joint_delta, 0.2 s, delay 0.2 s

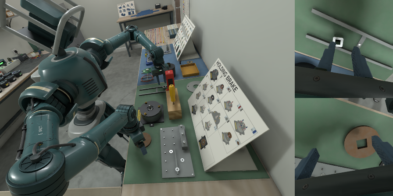R joints 105 50 -124 133 -98 66 -135, 316 -184 63, -1 2 -100, -59 81 2, 104. L joints 93 64 -108 117 -95 76 -18, 391 276 68, -1 0 -100, -95 -31 1, 33. Torso joints 424. Base. Camera 526 -527 637, -24 73 -64, 97 14 -20

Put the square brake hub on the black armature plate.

L495488505470507498527500
